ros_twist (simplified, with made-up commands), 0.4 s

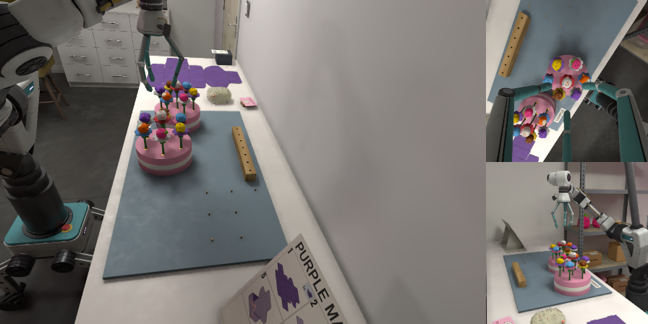R 561 -104 308, 0 0 -100, -100 2 0, 72, tips 0 -43 200, 37 21 200, -37 21 199. Base. Camera 641 -926 652, 20 76 -62, 98 -18 11

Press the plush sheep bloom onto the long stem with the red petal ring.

twist: {linear: {x: -0.001, y: 0.000, z: 0.009}, angular: {x: 0.00, y: 0.00, z: 0.00}}
gripper: {position: 0.072}
thumb: {thumb_x: 0.000, thumb_y: 0.000, thumb_z: 0.000}
index: {index_x: 0.000, index_y: 0.000, index_z: 0.000}
middle: {middle_x: 0.000, middle_y: 0.000, middle_z: 0.000}
cmd_vel: {linear: {x: 0.000, y: 0.000}, angular: {z: 0.000}}
